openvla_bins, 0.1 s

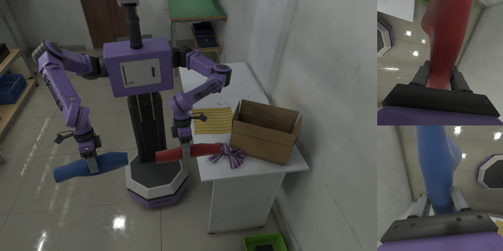R -356 148 940, 8 85 52, -31 -47 82, 50. L -14 107 1009, 7 90 43, 20 41 -89, 50. Base. Camera 1102, -1 -73 -68

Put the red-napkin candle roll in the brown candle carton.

128 128 128 128 128 128 108 128 128 128 128 128 128 108 130 128 128
